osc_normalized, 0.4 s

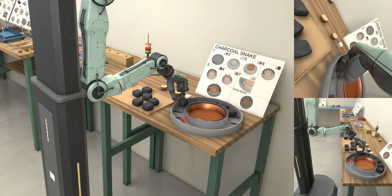R 510 -51 67, 10 -33 -94, 96 28 0, 26, tips 20 25 149, 20 86 150, 8 54 76, -13 52 68. Base. Camera -647 -1196 836, 57 70 -43, 78 -63 3

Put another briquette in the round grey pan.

[-0.010, -0.001, -0.129, 0.001, 0.000, -0.027, 0.81, 0.000, 0.000, 0.000, 0.000, 0.000, 0.000, 0.000, 0.000, 0.000, 0.000, 0.000, 0.000, 0.000, 0.000, 0.000]
